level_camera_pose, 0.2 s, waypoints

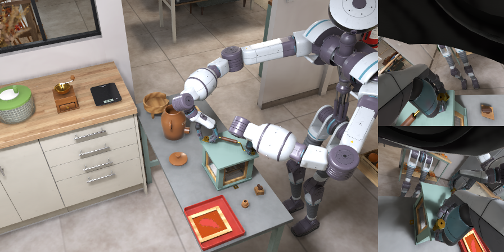R 75 1290 1374, 0 100 -2, 96 -1 -28, 33, tips 21 31 153, 34 85 155, 9 84 154. L 300 1289 1279, -2 100 1, -63 0 -78, 17, tips 20 -39 153, 33 -77 155, 8 -76 154. Base. Camera 1514, -1 66 75, 100 1 0
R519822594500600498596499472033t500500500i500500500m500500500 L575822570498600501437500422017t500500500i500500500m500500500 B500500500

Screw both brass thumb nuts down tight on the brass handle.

R519822593500600501599500513021t500506500i500491500m500494500 L575822570500600500411500454002t502486496i499506498m500506498
